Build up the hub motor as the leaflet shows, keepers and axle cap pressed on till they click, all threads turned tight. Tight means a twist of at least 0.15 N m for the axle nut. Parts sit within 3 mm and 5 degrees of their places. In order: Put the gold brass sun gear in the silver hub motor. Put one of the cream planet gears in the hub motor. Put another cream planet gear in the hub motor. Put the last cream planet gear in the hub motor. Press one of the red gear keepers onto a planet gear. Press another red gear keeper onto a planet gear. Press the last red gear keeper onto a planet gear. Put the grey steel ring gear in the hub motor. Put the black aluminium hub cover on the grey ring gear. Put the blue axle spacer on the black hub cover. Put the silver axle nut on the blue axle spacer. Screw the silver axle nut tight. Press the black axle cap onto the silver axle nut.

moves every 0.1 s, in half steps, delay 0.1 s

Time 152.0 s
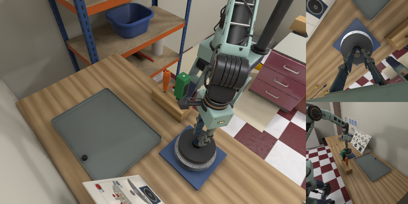C551 R539636325500600500470500595031e566531402

R500500500500496500500
hold
R500500500500500500469
hold
hold
hold
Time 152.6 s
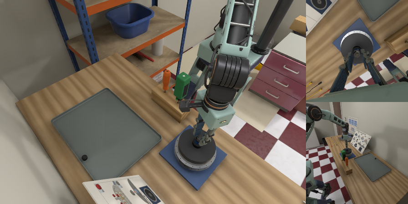C551 R539637325500600500468500595019e565531402

hold
hold
R500500500500506500500
R500500500500542500500
R500500500500582500500
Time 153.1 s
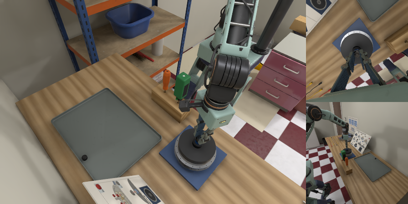C551 R539637325500600500473500596018e566531402

R500500500500602500500
R500500500501604501500
R500500500501604501500
R500500500501608501500
R499500499501606501500e528502486
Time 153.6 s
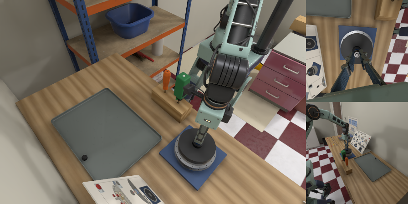C551 R539637326500600500564500577018e572531400

R499500499501606501500
R500500497501606501500
R499500499501606501500
R499500499501608501500
R499500499501606501500
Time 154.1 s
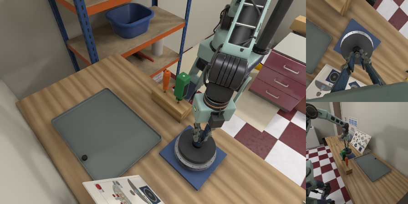C551 R540637326500600500599500486018e579531397

R499500499501606501500
R497500497501606501500e527508484
R497500497501606501500
R497500497501606501500
R497500497501606501500
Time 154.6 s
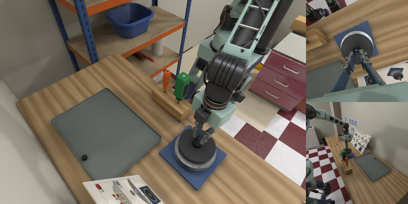C551 R540637326501600500541500409018e585533393

R497500497501604501500
R497500497501606501500
R496500499503606503500e531514483
R496500499503606503500
R497500500501604501500
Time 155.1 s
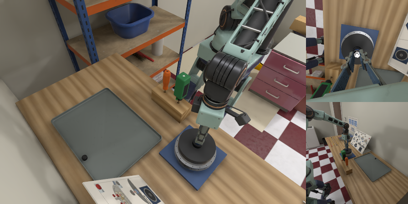C551 R540637325501600500445500416018e592536390

R497500500501606501500
R496500499501608501500
R496500499503606500500
R496500499503600500500e527524482
R497500500501564501500
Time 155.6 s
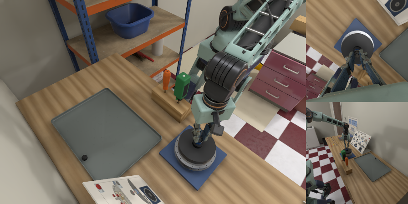C551 R540637325501600500400501502018e598540386

R499500499501524501500
hold
hold
R497500500499500501513
hold
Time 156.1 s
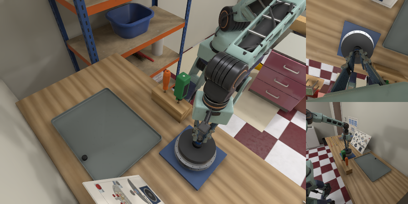C551 R540637325501600500402501522018e599541385

R499500499501498501500
hold
R501502501500494500500
R501500501500460500500
R500500500500418500500
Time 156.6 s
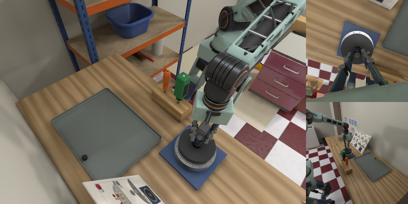C551 R539637325500600500401500516031e599541386

R500500500499398499500
R500500500499394499500
R499498501497394500500
R500498500499396499500
R501500501499392499500
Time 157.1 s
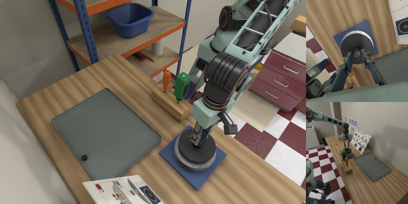C551 R539637325500600500430500428031e591536390

R500500500497396500500e482490510
R500500500500396500500
R500500500500392500500
R500500500499394499500
R500500500499396499500
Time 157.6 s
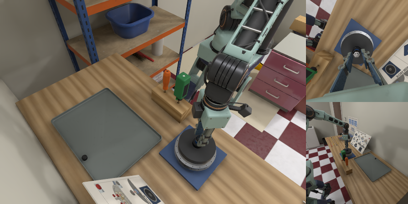C551 R539637325500600500523500403031e585533393

R500500500499394499500
R500498500499394499500
R501498501499394499500
R500500500500396500500
R500502500500396500500
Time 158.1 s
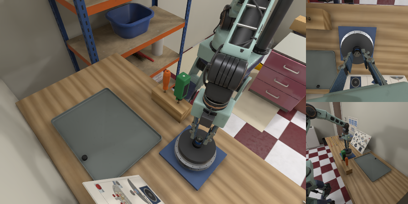C551 R539637325500600500595500469031e578532396

R500500500499396499500e483496508
R500500500499394499500
R500500500499394499500
R500500500499394499500
R500498500499396499500
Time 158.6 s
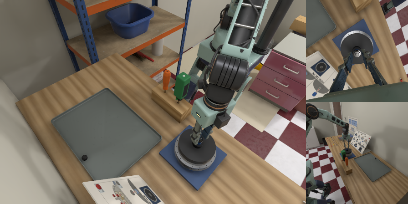C551 R539637325500600500578500563031e572531399

R500500500499394499500
R500500500499394499500
R500500500500396500500
R500500500500402500500
R500500500499436499500
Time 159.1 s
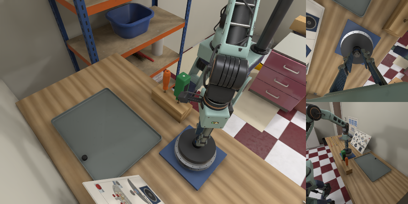C551 R539637325500600500489499599031e565531402

hold
hold
hold
R500500500500500500469
hold
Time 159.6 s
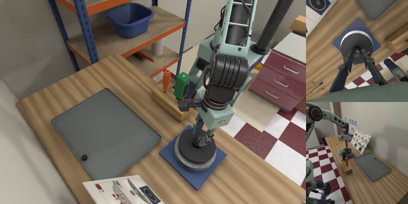C551 R539637325500600500470500595031e565531402

hold
hold
hold
hold
R500500500500506500500
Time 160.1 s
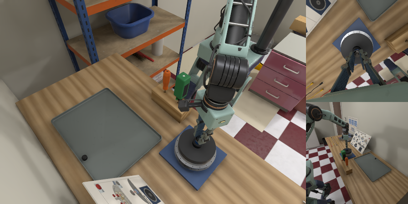C551 R539637325500600500470500595018e565531402

R500500500500540500500e517498494
R500500500501582501500
R500500500501602501500
R500500500501606501500
R501500499501604501500
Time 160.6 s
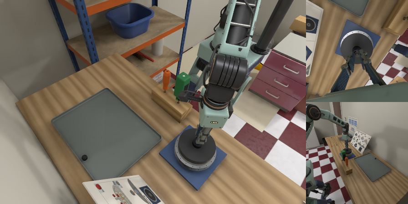C551 R539637325500600500531500595018e570531400

R501500499501604501500
R500502497501604501500
R500502497501604501500
R500502497501604501500
R500502497501606501500
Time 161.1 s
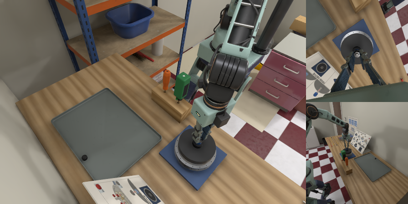C551 R539637326500600500597500526018e576531398

R500502497501606501500e528506486
R497502497500606500500
R497502497501606501500
R497502497501606501500
R497502497501604501500
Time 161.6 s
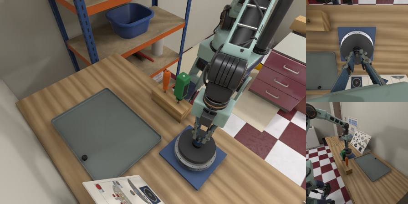C551 R540637326501600500573500432018e582532395

R497502497501604501500e528508486
R497502497501606501500
R497502497501606501500
R496502499501608501500
R496502499503606503500
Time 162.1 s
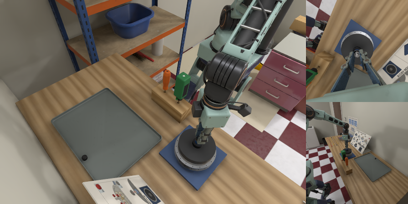C551 R540637325501600499482500402018e589534391

R496502499503604503500
R496502499501606501500e530518482
R496502499501606501500
R497502500503606500500
R497502500503606500500
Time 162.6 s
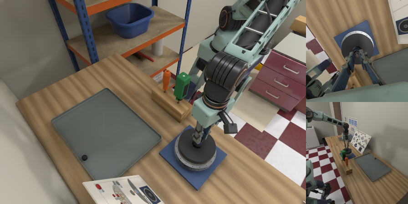C551 R540637325500600499407500462018e596538388

R497502500503602500500
R497502500501566501500
R497500500501522501500
hold
hold
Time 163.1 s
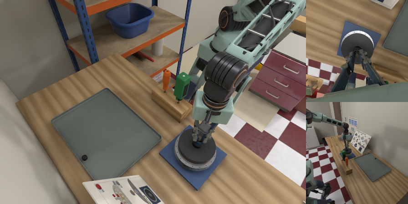C551 R540637325500600499402501521018e599541386

R497500500501500501513
hold
R500502500
hold
R500500500500478500500
